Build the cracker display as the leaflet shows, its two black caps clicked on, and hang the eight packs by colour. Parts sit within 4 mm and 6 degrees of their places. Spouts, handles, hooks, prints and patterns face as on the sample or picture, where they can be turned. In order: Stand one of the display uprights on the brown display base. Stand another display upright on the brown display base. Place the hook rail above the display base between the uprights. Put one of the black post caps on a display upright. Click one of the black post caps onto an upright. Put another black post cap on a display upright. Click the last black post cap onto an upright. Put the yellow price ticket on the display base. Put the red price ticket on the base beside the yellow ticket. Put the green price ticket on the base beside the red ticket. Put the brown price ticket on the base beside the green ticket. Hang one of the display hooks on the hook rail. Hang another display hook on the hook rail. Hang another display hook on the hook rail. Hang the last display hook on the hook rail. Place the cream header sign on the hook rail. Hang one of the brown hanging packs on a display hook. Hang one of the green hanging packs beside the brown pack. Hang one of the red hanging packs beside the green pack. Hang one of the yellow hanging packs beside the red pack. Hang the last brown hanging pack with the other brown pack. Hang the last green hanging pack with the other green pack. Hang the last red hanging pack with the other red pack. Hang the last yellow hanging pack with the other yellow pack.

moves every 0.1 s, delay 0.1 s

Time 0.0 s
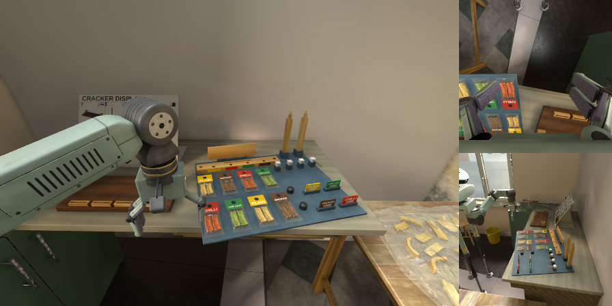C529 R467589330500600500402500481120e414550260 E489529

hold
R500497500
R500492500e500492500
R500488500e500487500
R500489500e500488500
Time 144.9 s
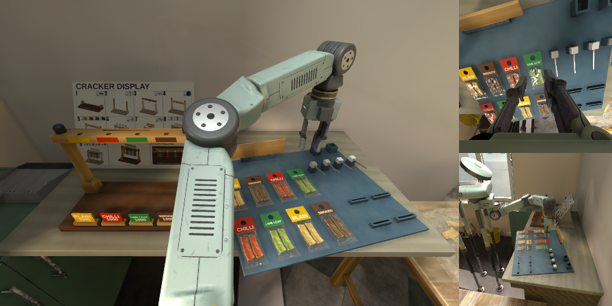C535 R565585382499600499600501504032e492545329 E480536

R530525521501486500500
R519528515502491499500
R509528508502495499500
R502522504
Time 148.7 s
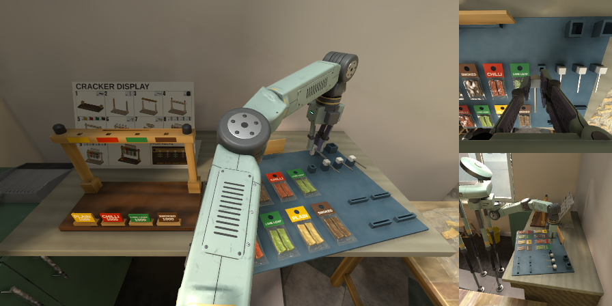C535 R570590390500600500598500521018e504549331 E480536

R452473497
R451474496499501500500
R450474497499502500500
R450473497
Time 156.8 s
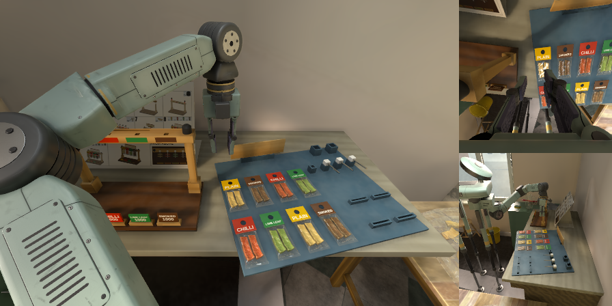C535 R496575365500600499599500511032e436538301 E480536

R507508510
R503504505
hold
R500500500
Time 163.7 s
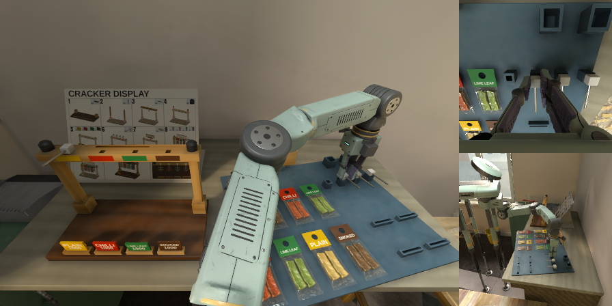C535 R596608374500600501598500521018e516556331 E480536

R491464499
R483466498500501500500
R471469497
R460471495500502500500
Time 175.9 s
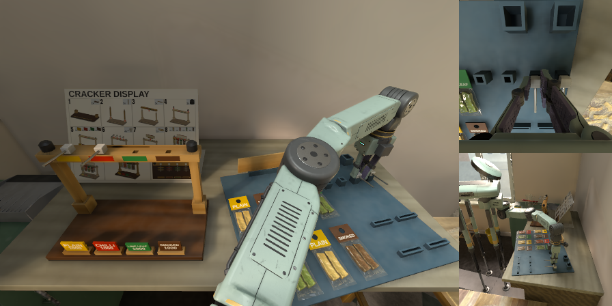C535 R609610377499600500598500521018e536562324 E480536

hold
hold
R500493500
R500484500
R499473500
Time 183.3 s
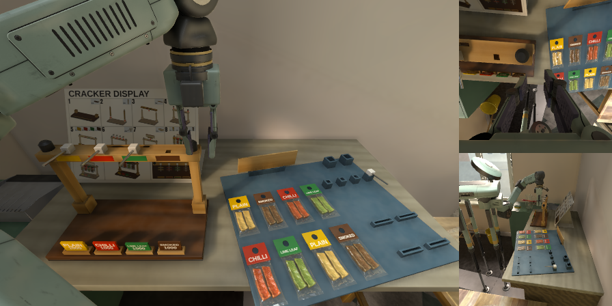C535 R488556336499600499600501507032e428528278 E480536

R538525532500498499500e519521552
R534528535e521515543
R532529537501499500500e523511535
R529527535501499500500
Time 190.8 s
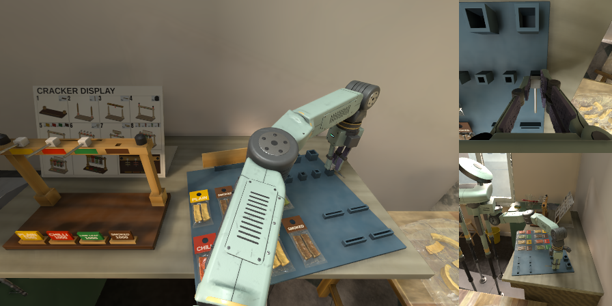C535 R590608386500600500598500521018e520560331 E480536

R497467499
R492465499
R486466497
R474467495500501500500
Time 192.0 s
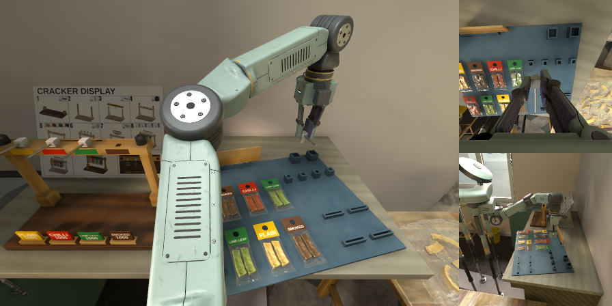C535 R552571378500600502599499517018e486538326 E480536

R449479489501502500500
R448481489501502500500
R448483489502502500500e458501483
R448484488503502500500e457508485
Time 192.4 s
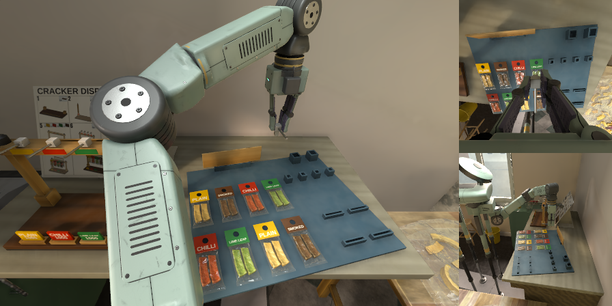C535 R531562373500600505599499514018e467533318 E480536

R446485489503502500500e457507481
R445486488503502500500e459503476
R447487488504502500500
R447487489504502500500
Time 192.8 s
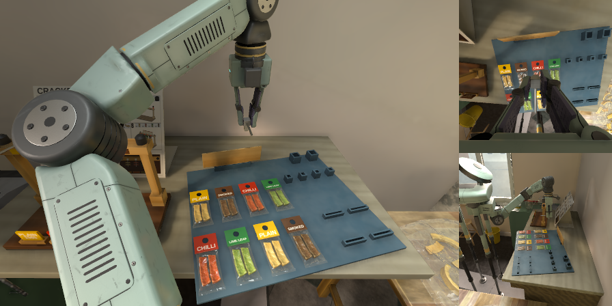C535 R508556368501599510599498510018e449535310 E480536

R447487489504502500500
R446487488504502500500e469500467
R447487488504502500500
R446487488504502500500
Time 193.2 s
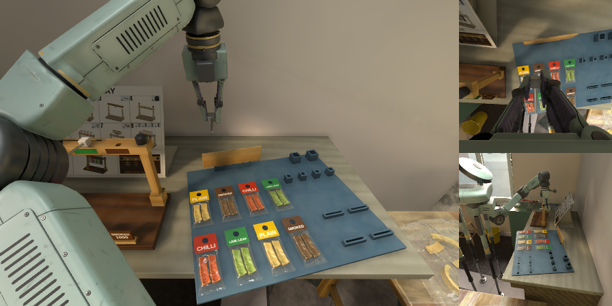C535 R486550363502599517600497507018e434536297 E480536

R446487489504502500500
R447487489504502500500
R447487488504502501500
R448489488503502501500
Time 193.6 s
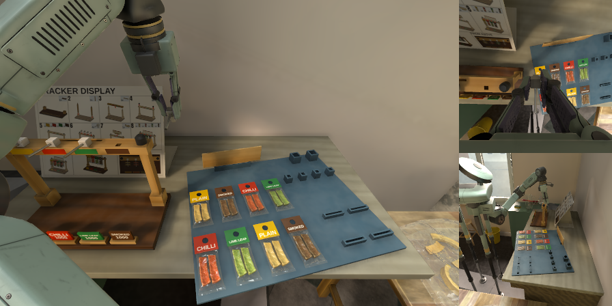C535 R463544358503597523600496504018e424538284 E480536

R448493489500502501500e489503478
R454504490494502501500e495498483
R462515491488502502500e501489487
R469521492485501503500e507482490
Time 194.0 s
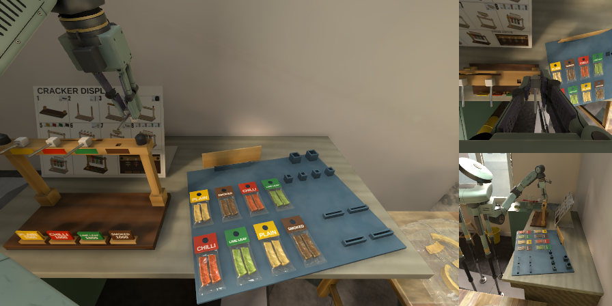C535 R445543354503598522600496501018e419540275 E480536

R475522493485501503500e510481494
R485519495489501502500e506489497
R493513498
R498507499499500501500
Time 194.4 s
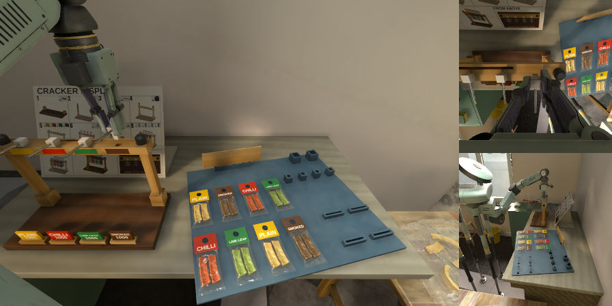C535 R434552351501600502600499499018e422534272 E480536

hold
hold
hold
hold
R501503499
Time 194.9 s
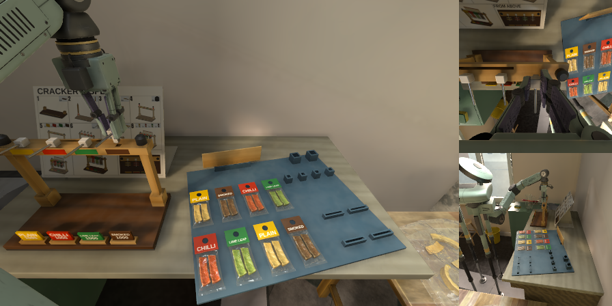C535 R434554351500600501600500499018e421534271 E480536

R502506497
R501510497
R501512499
R500512500
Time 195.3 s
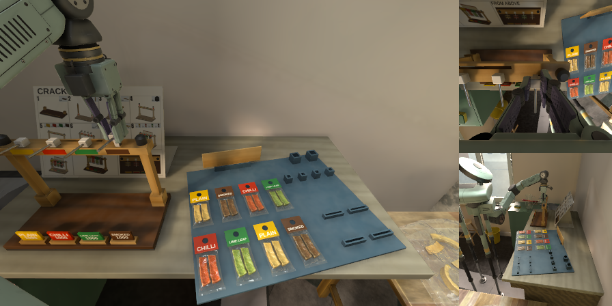C535 R434557350499600501600501499018e420535270 E480536

R500509500
hold
R500501500
hold
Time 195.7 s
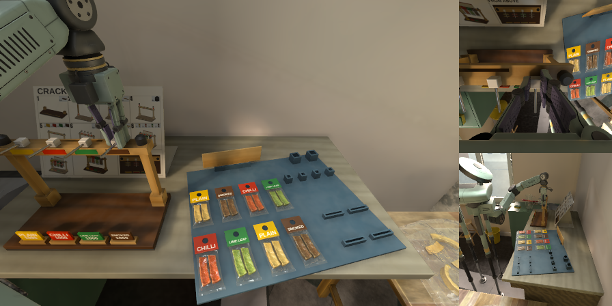C535 R434560350500600501600500499018e419537269 E480536

hold
R500500500500500500511
hold
hold
hold
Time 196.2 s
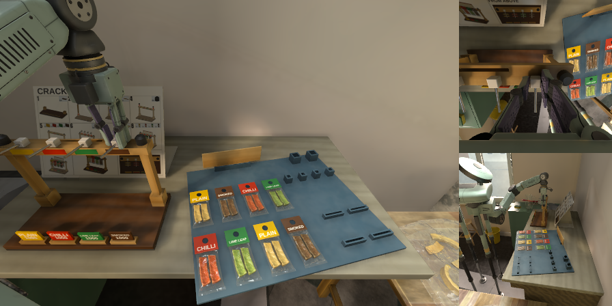C535 R434560350500600501600500500025e419537269 E480536

hold
hold
R500492500
R501485501
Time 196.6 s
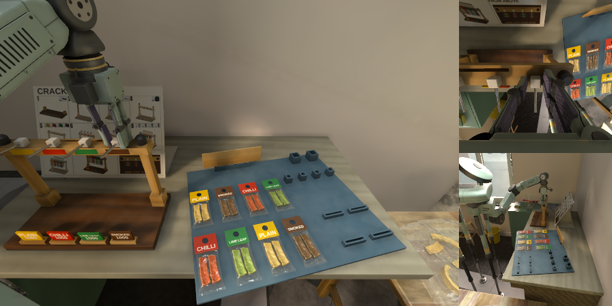C535 R434560350500600501600500499029e419537269 E480536

R506481504502503500500
R512482508504506501496
R522483514507510501500
R531485520508514502500
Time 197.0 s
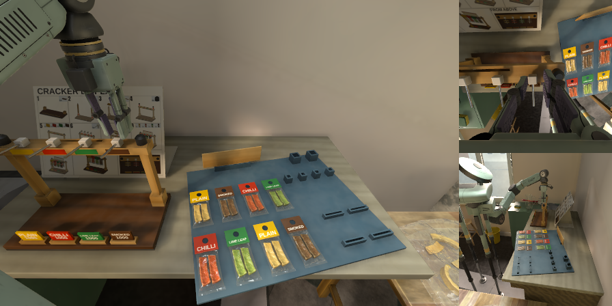C535 R437553352499600504600501495028e421534271 E480536

R536493523505517502500
R538502525501519503500
R538511525498519504500
R537515524496518504500
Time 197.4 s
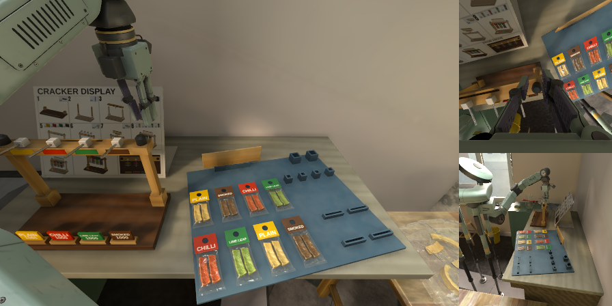C535 R451549361498599511596505472025e426533280 E480536

R536516523495518503500
R536517524495518504500
R536517524495518504500
R537517523495518504500
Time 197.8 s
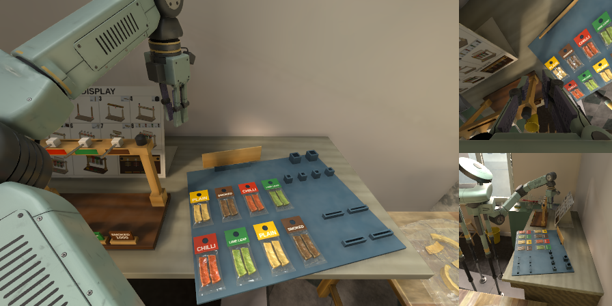C535 R467556371494600504584507447025e434534295 E480536

R537517524495519504500
R536517524496519504500
R534518523496518503500
R533521522496518503500
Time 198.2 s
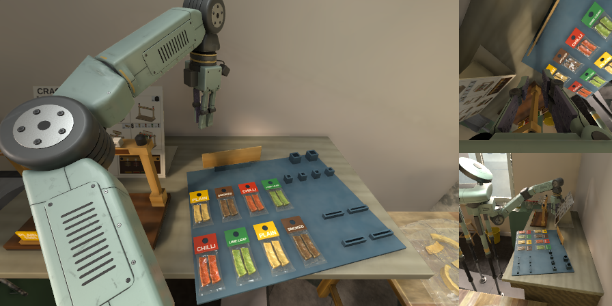C535 R482563381489599499566507425025e447537310 E480536

R530525520496518503500
R529528519496519503500
R526531517496519502500
R523533516497518502500
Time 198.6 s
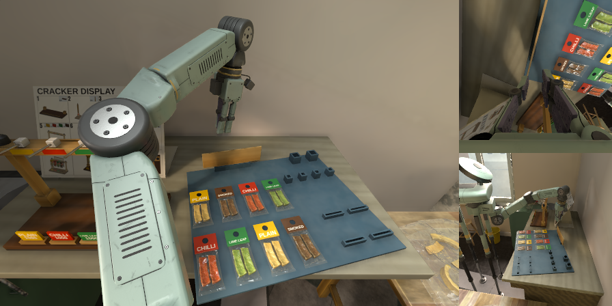C535 R496574390483598495544503410025e460542321 E480536

R518534513498514502500
R512531508498510501500
R506524504499505500500
R502516501
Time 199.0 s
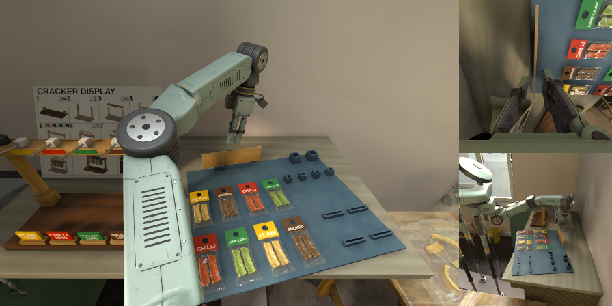C535 R503588395480598495523500403025e466549326 E480536

R500508500
hold
hold
hold
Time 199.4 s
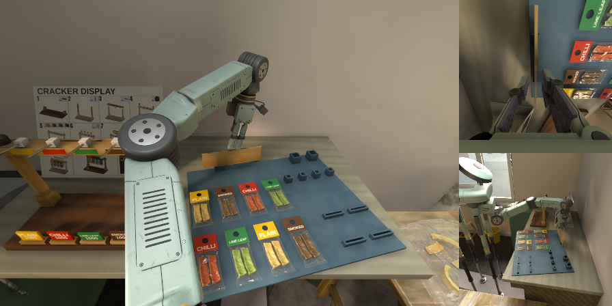C535 R504592396480598495522500402025e465551327 E480536

hold
R500507500
R500516500
R499525500500501500500
R499528500
R500524499
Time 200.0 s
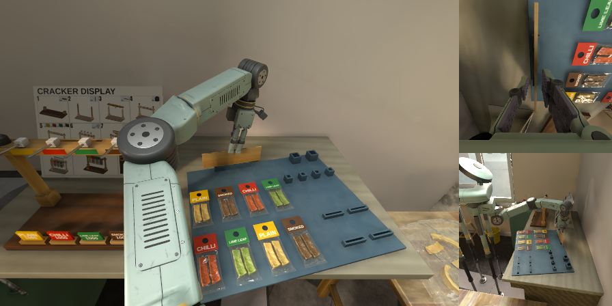C535 R504598396480598495522500402025e463553327 E480536

R500518500
R500508500
hold
hold
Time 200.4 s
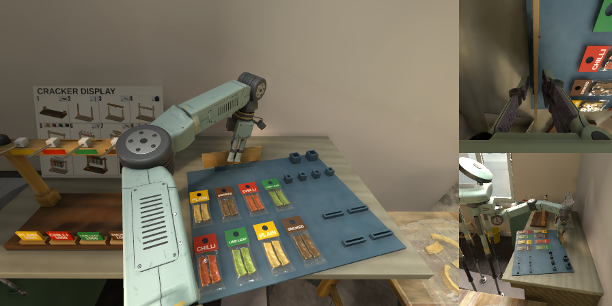C535 R504606396480598495521500402025e461557328 E480536

R500500500500500499475
hold
R500500500
hold
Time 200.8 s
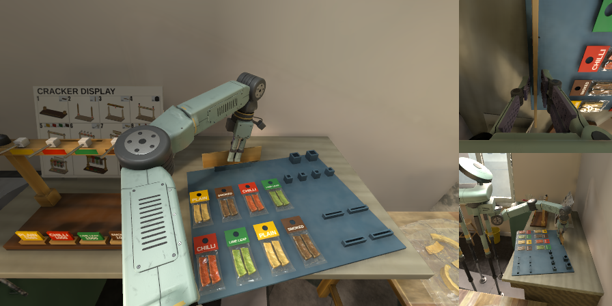C535 R504606396481598495521500402017e461557327 E480536

hold
hold
hold
hold
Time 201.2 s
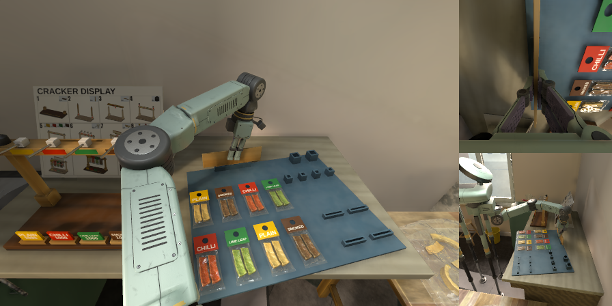C535 R504606396481598495521500402004e461557328 E480536

hold
hold
R500492500
R500483500501499500500
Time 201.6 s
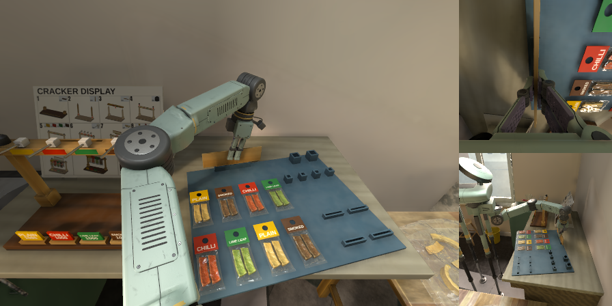C535 R504606396481598495521500402004e461557328 E480536

R500473499501497500500
R500468497502493499500
R500468495503488497500
R499472492504484497500
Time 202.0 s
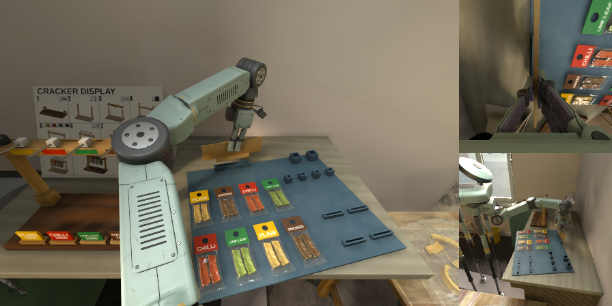C535 R504594395482598496529502404004e462552326 E480536

R499476491505482496500
R499476492505481496500
R499476491504481496500
R499477490504481496500
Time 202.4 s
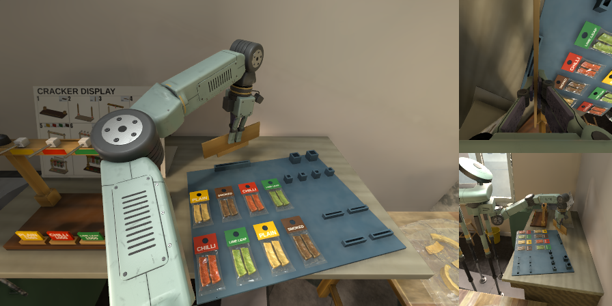C535 R503583391488599500553506416004e458547322 E480536

R499479490504481495500
R499479490503481495500
R499480490502482495500
R499481490502482495500
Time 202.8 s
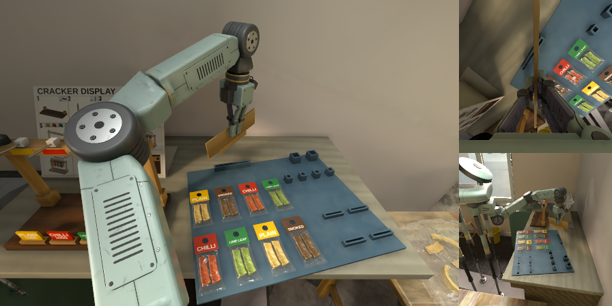C535 R503575387494600502573506431004e454542318 E480536

R498481489503481495500
R499481488502481494500
R499482489502481494500
R499482489502481494500
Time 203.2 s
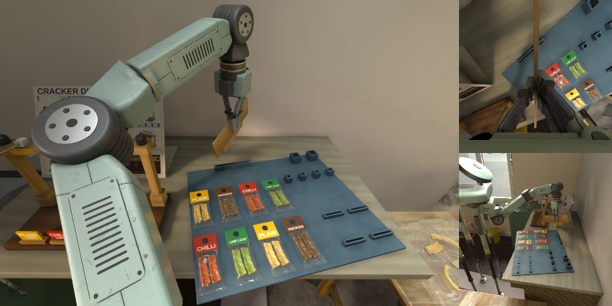C535 R503566382502600506590501457004e450538313 E480536

R499482488501481494500
R499482488501481494500e491495489
R498482488501481494500e490503493
R498483488501482494500e490504494
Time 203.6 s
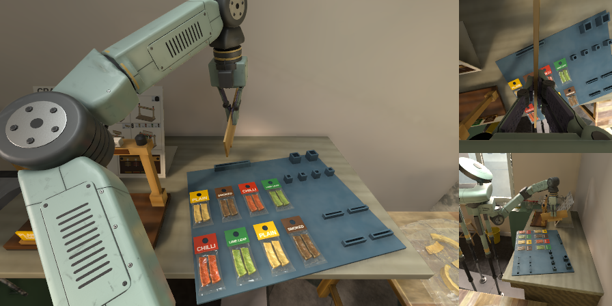C535 R502558377508599510598493484004e446534307 E480536

R498482487500481494500e491498491
R499481487500481494500
R499481487500482494500e493494488
R499482487500482493500e492501493
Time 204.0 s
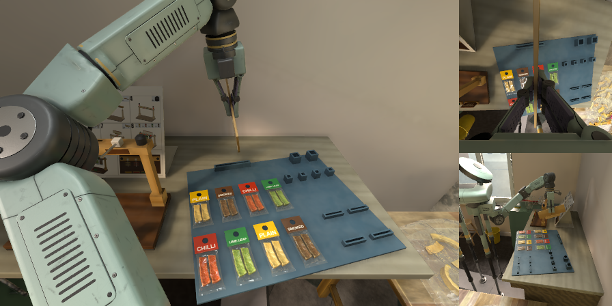C535 R502552373513598513599485508004e442534303 E480536

R498482486499482493500e492501493
R498482487499482493500e493496489
R499481486499482493500
R499481486498482493500e495496490
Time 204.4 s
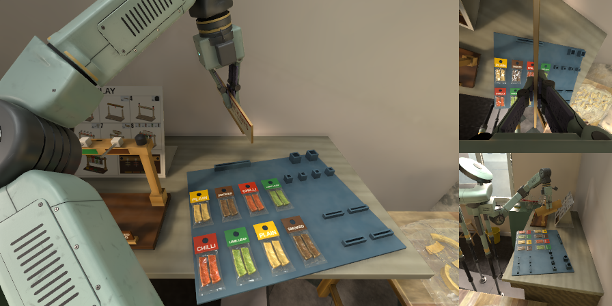C535 R501543366520596518589475537004e438533299 E480536

R499484489498485494500e496503498
R499489492499489495500e496503499
R499494496499494498500e498501498
hold
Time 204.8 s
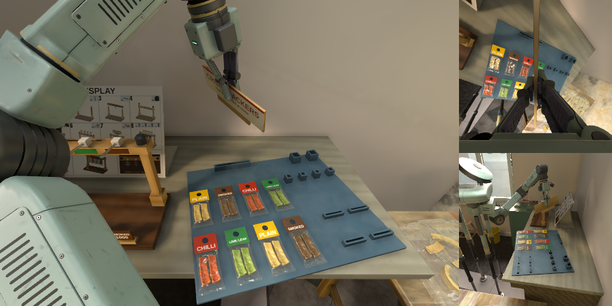C535 R500537362524595521578469554004e436533296 E480536

R500500500
R500501500500500500500
hold
B500501500
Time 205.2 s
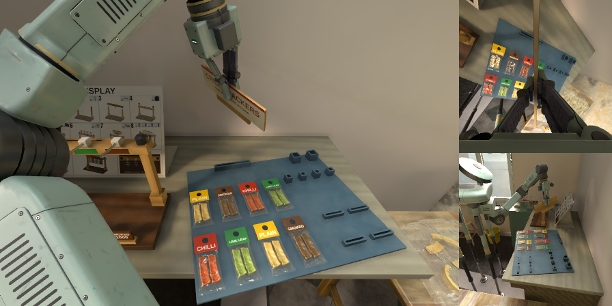C535 R500536361523595520578469555004e436532296 E480536

B502503500
B506508500
B510514500
B514520500
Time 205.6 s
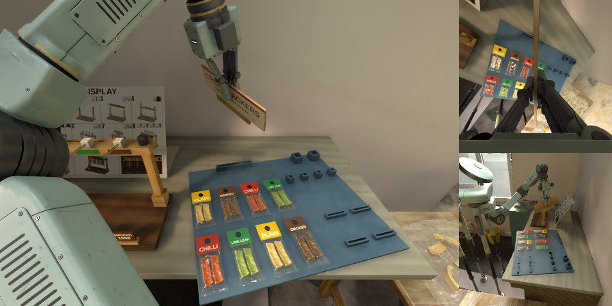C535 R500536361523595521578469555004e437532296 E480536

B517526500
B521531500
B523534500
B526537500
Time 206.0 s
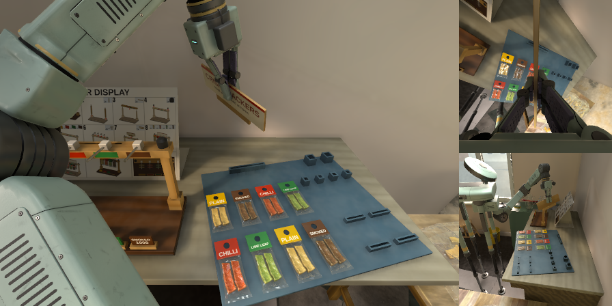C535 R500536361523595521578469555004e438532296 E480536

B527539500
B528542500
B529544500
B529543500
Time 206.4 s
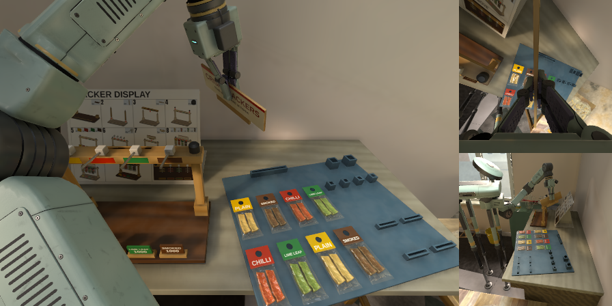C535 R500536361523595520578469555004e439532295 E480536

B528541500
B527539500
B526537500
B524535500
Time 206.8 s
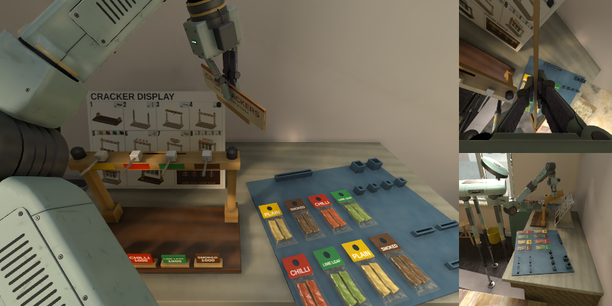C535 R500536361524595520578469555004e436532296 E480536

B521531500
B518526500
B514521500
B510515500
